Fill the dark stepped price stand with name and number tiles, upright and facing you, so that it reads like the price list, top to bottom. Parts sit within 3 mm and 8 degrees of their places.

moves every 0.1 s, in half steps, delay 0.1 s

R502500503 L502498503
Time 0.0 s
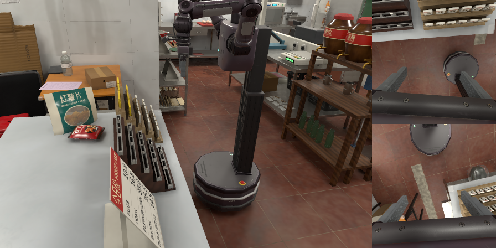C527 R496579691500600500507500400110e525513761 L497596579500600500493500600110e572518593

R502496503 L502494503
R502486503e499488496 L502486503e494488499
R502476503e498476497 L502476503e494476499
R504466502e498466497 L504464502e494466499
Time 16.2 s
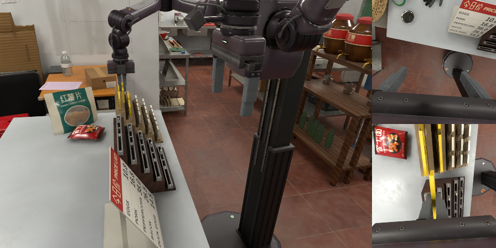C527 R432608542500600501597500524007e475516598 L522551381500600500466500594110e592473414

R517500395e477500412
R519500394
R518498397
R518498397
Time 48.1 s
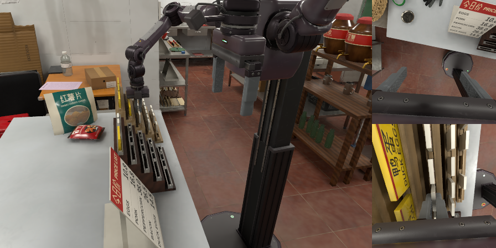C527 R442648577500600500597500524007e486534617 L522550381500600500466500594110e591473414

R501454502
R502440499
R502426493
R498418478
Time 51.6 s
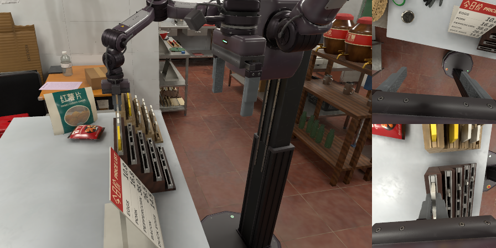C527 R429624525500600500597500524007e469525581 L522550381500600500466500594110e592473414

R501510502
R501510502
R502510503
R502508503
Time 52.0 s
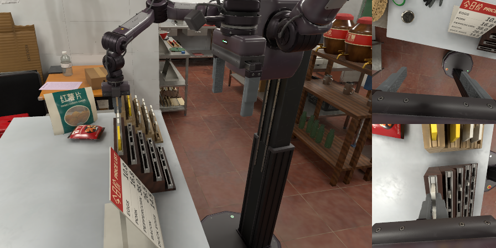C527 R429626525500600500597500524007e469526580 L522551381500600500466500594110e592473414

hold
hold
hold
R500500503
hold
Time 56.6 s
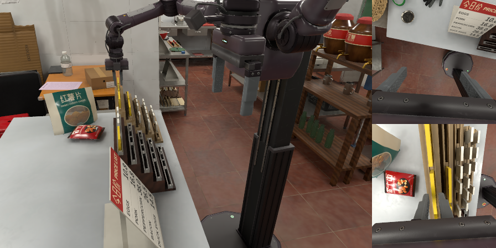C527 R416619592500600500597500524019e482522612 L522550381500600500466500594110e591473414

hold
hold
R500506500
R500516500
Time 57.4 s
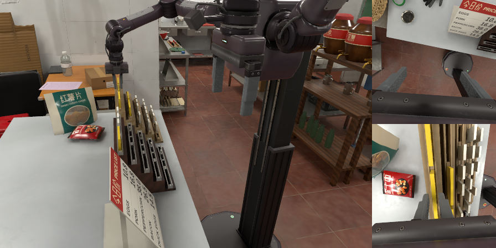C527 R416623591500600500597500524019e481525611 L522550381500600500466500594110e591473414

R503506500
hold
hold
R503498500500500500481
hold
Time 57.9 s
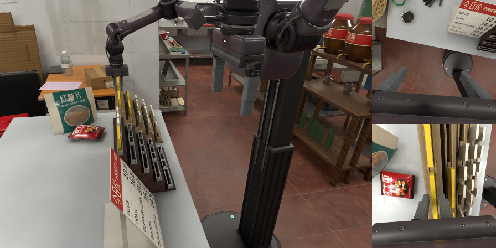C527 R416626591500600500597500524019e481526611 L522550381500600500466500594110e592473414

hold
hold
hold
hold
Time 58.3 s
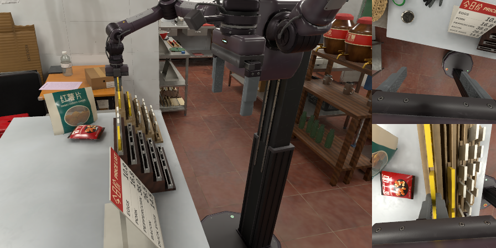C527 R415626591500600500597500524007e481526611 L522550381500600500466500594110e591473414

R503496500
R503488500
R503476500
R504460499
R503444498
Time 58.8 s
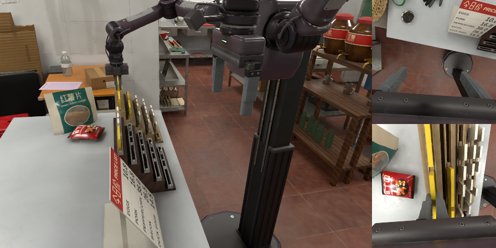C527 R415624591500600500597500524007e481525611 L522550381500600500466500594110e591473414

R505430493
R509420485
R516422462
R524432436e496470488
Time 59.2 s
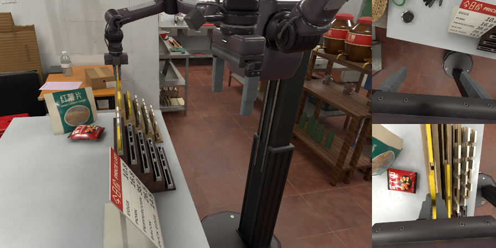C527 R416609590500600500597500524007e484520614 L522550381500600500466500594110e592473414

R529462417e490478480
R532492404e483488472
R535512402
R532518401
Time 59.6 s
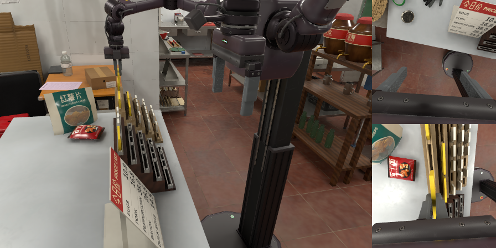C527 R421601575500600500597500524007e483515611 L522550381500600500466500594110e591473414

R533520403
R536520403e473496450
R535520404e474490444
R533518403e474494437
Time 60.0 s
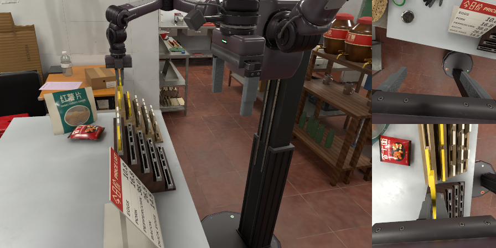C527 R429605550500600500597500524007e477515602 L522550381500600500466500594110e592473414

R533520403
R532520404
R533520406
R535520404
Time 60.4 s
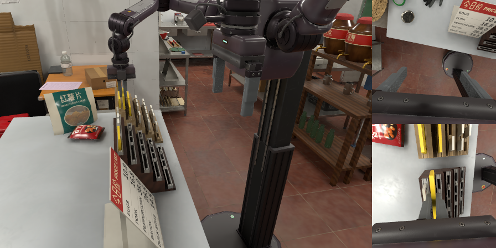C527 R436610528500600500597500524007e472516588 L522551381500600500466500594110e592473414

R533520403e486514414
R533518406e492512415
R533518406e496520414
R533520406e503520409
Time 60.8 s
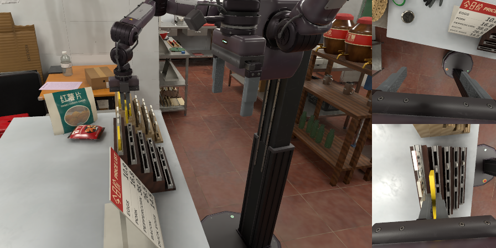C527 R443615506500600500597499524007e469519570 L522551381500600500466500594110e592473414

R533526409
R529530411
R526534426
R521538446
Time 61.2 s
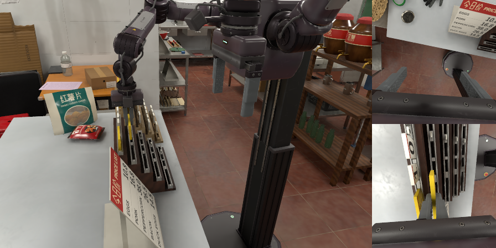C527 R450621485501600501597499524007e471524550 L522551380500600500466500594110e592473414

R513538467
R507534487
R503524498
R501512502
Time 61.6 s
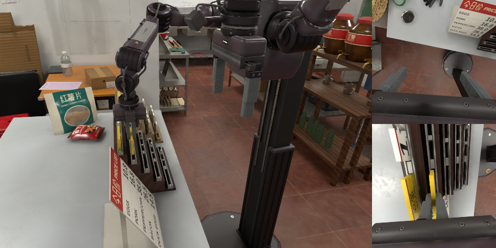C527 R453630475500600500597499524007e474530541 L522551380500600500466500594110e592473414

R502504503
hold
R502498503
hold
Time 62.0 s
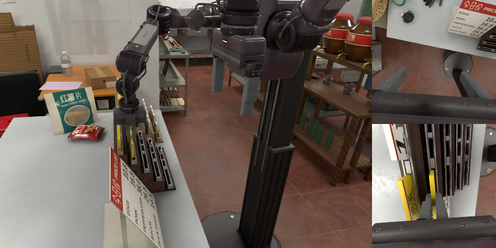C527 R453632475500600500597500524007e474532540 L522550381500600500466500594110e592473414

hold
hold
R502498506
R501498507
hold
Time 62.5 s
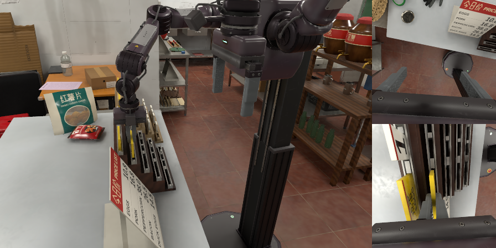C527 R453632475500600500597500524007e474532540 L522551381500600500466500594110e592473414

hold
hold
R504502505
R505506503
R505510503498502501500
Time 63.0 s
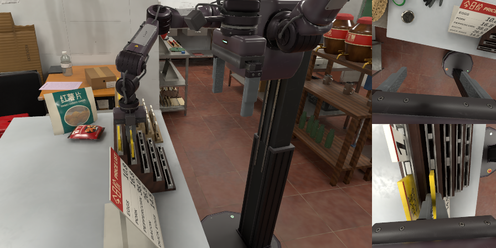C527 R453632476500600500597500524007e474532541 L522551381500600500466500594110e592473414

R502510503
R501508504500500500500
R502508503
R502510503
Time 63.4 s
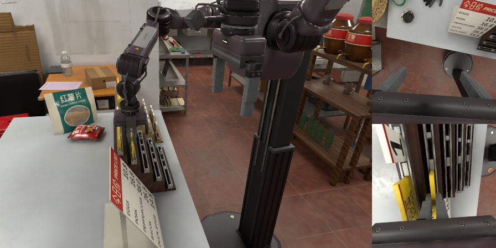C527 R453634476500600500597500523007e474533541 L522550381500600500466500594110e592473414

R502510503
R501510504
R501508504
R502506503
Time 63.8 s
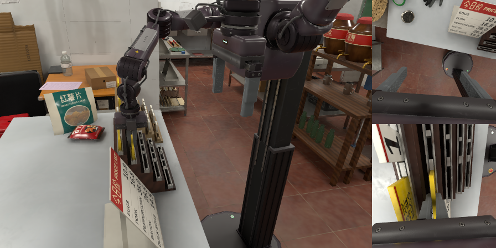C527 R453637476500600500597500523007e474535540 L522551381500600500466500594110e592473414

hold
hold
hold
R502502503500500500512
hold
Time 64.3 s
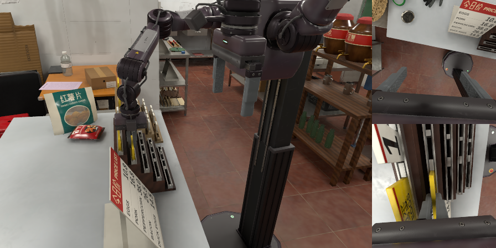C527 R453638476500600500597500523007e474535540 L522551381500600500466500594110e592473414

hold
hold
hold
hold
R504494505
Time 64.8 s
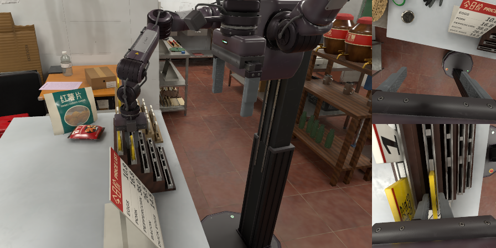C527 R453638476500600500597500523019e475536539 L522551381500600500466500594110e592473414

R502484506
R502470506
R501458512e495472507
R502452522
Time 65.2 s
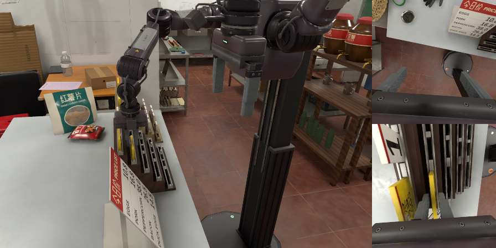C527 R453635476500600500597500523019e474534541 L522550381500600500466500594110e592473414

R504458550
R505474578
R505494598
R505510608
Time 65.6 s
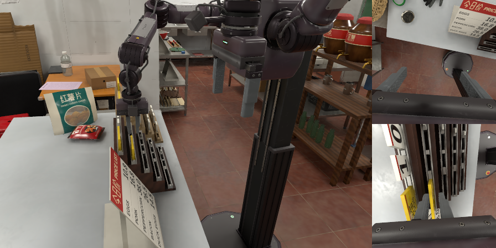C527 R453627486500600500597500523019e470527553 L522551380500600500466500594110e592473414

R505518608e493496589
R506520605e500494584
R507520603
R508522605
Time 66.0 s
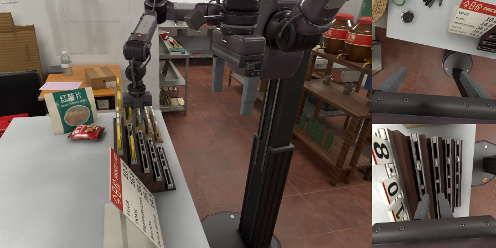C527 R454630509500600500597500523019e468526574 L522550381500600500466500594110e592473414

R507524609
R505522608
R505522608e529500579
R505520608e534504575
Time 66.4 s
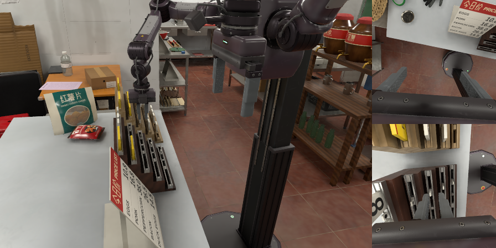C527 R455635532500600500597500523019e473527594 L522551381500600500466500594110e592473414

R506520605e540516580
R506520605e549518576
R507522603e553520571
R506522605e556520565
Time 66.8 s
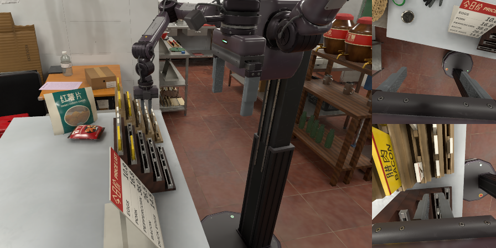C527 R456640556500600500597500523019e482529613 L522550381500600500466500594110e592473414

R506522605e554510557
R504522606e550500547
R506522605e553506542
R506522602
